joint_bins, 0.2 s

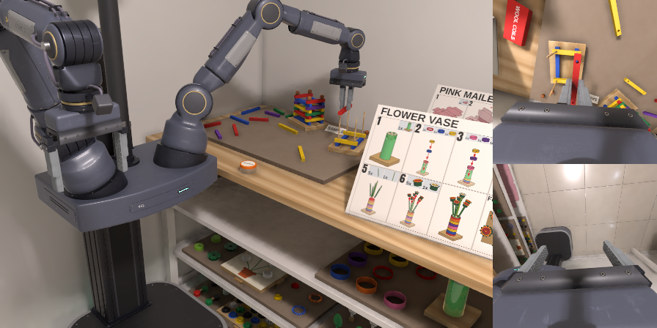R joints 4 10 2 88 -21 82 0, 428 -318 1089, 0 0 -100, 0 -100 0, 110. L joints 51 25 -15 64 -2 74 -138, 283 679 983, 0 0 -100, -96 -27 0, 11. Torso joints 494. Base. Camera 1147 -650 1426, -65 65 -39, 70 71 0

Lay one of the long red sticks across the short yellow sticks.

128 128 128 128 128 128 128 255 129 129 128 132 128 123 128 22 128 128 128 128
